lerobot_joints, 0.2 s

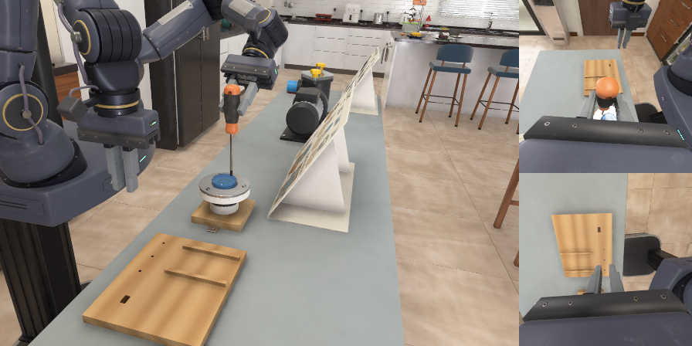R joints -67 28 -91 121 12 53 61, 340 -285 202, -1 0 -100, -100 0 1, 13. L joints 21 47 57 92 -8 55 -73, 451 -41 274, -17 -76 -63, -98 22 0, 32. Torso joints 534. Base. Camera 649 -769 486, -16 89 -43, 98 20 5
{"right_j1.pos": -67.2, "right_j2.pos": 28.5, "right_j3.pos": -91.3, "right_j4.pos": 120.5, "right_j5.pos": 12.3, "right_j6.pos": 52.9, "right_j7.pos": 60.8, "right_grip.pos": 12, "left_j1.pos": 21.2, "left_j2.pos": 47.1, "left_j3.pos": 56.8, "left_j4.pos": 91.8, "left_j5.pos": -8.1, "left_j6.pos": 54.7, "left_j7.pos": -72.6, "left_grip.pos": 30, "t1.pos": 534.1, "forward.pos": 0.0, "left.pos": 0.0, "turn_left.pos": 0.0}

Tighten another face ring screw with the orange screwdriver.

{"right_j1.pos": -67.1, "right_j2.pos": 28.5, "right_j3.pos": -91.3, "right_j4.pos": 120.5, "right_j5.pos": 12.4, "right_j6.pos": 52.8, "right_j7.pos": 60.8, "right_grip.pos": 12, "left_j1.pos": 22.0, "left_j2.pos": 36.4, "left_j3.pos": 55.0, "left_j4.pos": 107.6, "left_j5.pos": -4.9, "left_j6.pos": 32.7, "left_j7.pos": -59.8, "left_grip.pos": 21, "t1.pos": 534.1, "forward.pos": 0.1, "left.pos": 0.1, "turn_left.pos": 0.0}
